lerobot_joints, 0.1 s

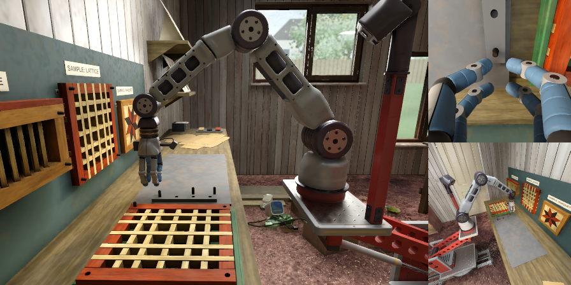R joints -4 35 96 0 50 -87, 873 38 936, 0 1 -100, -1 100 1, 17, tips 19 -16 147, 18 17 146, -18 16 147, -18 -16 147. Torso joints 395. Camera 657 808 1245, 1 -97 -23, -100 -1 0
{"j1.pos": -3.5, "j2.pos": 34.7, "j3.pos": 95.7, "j4.pos": 0.5, "j5.pos": 49.7, "j6.pos": -87.1, "grip.pos": 13, "thumb_x.pos": 18.7, "thumb_y.pos": -16.3, "thumb_z.pos": 146.8, "index_x.pos": 18.4, "index_y.pos": 16.5, "index_z.pos": 146.4, "middle_x.pos": -18.4, "middle_y.pos": 16.1, "middle_z.pos": 146.6, "ring_x.pos": -18.4, "ring_y.pos": -16.2, "ring_z.pos": 146.5, "t1.pos": 395.0}

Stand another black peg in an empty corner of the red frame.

{"j1.pos": -2.9, "j2.pos": 35.4, "j3.pos": 96.8, "j4.pos": 0.2, "j5.pos": 48.0, "j6.pos": -87.5, "grip.pos": 13, "thumb_x.pos": 18.7, "thumb_y.pos": -16.0, "thumb_z.pos": 146.1, "index_x.pos": 18.4, "index_y.pos": 16.3, "index_z.pos": 146.3, "middle_x.pos": -18.4, "middle_y.pos": 16.3, "middle_z.pos": 146.6, "ring_x.pos": -18.4, "ring_y.pos": -16.1, "ring_z.pos": 146.4, "t1.pos": 394.9}
